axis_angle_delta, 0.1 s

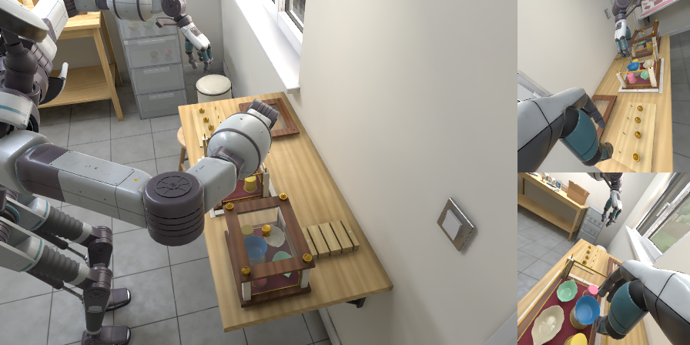R 710 -23 183, -1 5 -100, 13 99 5, 41, tips 21 27 153, 33 89 155, 9 89 155. L 621 461 237, 0 -1 -100, -71 71 0, 19, tips 21 -31 153, 23 -86 155, 9 -55 93. Base. Camera 478 -1037 1067, 19 69 -70, 97 -25 1

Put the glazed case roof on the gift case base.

right position: 2.3 4.8 0.1; rotation: -0.03 -0.10 -1.00 5.0; gripper: 4.1; thumb: 0.0 0.0 0.0; index: 0.0 0.0 0.0; middle: 0.0 0.0 0.0
left position: -0.1 -0.1 0.0; rotation: 0.99 0.15 0.05 0.2; gripper: 1.9; thumb: 0.0 0.0 0.0; index: 0.0 0.0 0.0; middle: 0.0 0.1 -0.1
base: 0.0 0.0 0.0
